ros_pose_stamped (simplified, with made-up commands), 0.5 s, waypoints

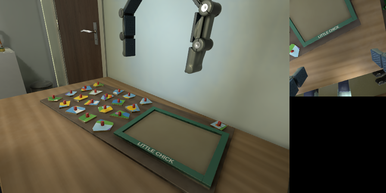R 428 -195 1006, 0 0 -100, 0 -100 0, 138. Base. Camera 233 -382 1061, 62 67 -41, 74 -67 4
pose: {position: {x: 0.4281, y: -0.1948, z: 1.0059}, orientation: {x: 1.000, y: 0.000, z: -0.001, w: 0.000}}
gripper: {position: 0.1380}
base: {forward: 0.0000, left: 0.0000, turn_left: 0.000}

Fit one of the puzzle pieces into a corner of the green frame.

pose: {position: {x: 0.4268, y: -0.1954, z: 1.0065}, orientation: {x: 1.000, y: 0.000, z: 0.000, w: 0.000}}
base: {forward: 0.0357, left: 0.0067, turn_left: 0.075}
